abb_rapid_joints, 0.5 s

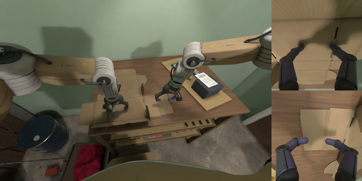R joints 98 32 -117 97 -59 7 65, 405 -228 29, 1 14 -99, 1 99 14, 44, tips 0 -30 130, 0 30 130. L joints 93 -4 -111 82 -68 -3 86, 401 49 19, 14 -1 -99, 1 100 -1, 76, tips 0 47 146, 0 -46 147. Torso joints 526. Base. Head -9 50. Camera 93 -12 540, 63 -9 -77, -15 -99 0
T_ROB_R: MoveAbsJ [98.5,32.4,-117.3,96.5,-58.7,7.0,64.6], vmax, fine, tool0;
T_ROB_R: g_MoveTo 43.7;
T_ROB_R: Set_thumb [0.0,-30.3,130.0];
T_ROB_R: Set_index [0.0,30.0,130.2];
T_ROB_L: MoveAbsJ [93.3,-3.6,-111.4,82.1,-67.7,-3.0,86.1], vmax, fine, tool0;
T_ROB_L: g_MoveTo 75.9;
T_ROB_L: Set_thumb [0.0,46.8,146.1];
T_ROB_L: Set_index [0.0,-45.7,146.6];
Set_torso [525.8];
Set_base [0.0,0.0,0.0];
Set_head [-8.5,50.5];

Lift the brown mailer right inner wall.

T_ROB_R: MoveAbsJ [96.7,35.8,-118.8,96.3,-57.2,5.7,60.7], vmax, fine, tool0;
T_ROB_R: g_MoveTo 43.4;
T_ROB_R: Set_thumb [0.0,-29.4,129.6];
T_ROB_R: Set_index [0.0,30.8,130.3];
T_ROB_L: MoveAbsJ [92.0,-4.5,-112.5,80.6,-67.1,-3.4,85.6], vmax, fine, tool0;
T_ROB_L: g_MoveTo 81.7;
T_ROB_L: Set_thumb [0.0,44.5,146.9];
T_ROB_L: Set_index [0.0,-53.4,147.8];
Set_base [0.0,-0.1,0.0];
Set_head [-8.4,50.4];
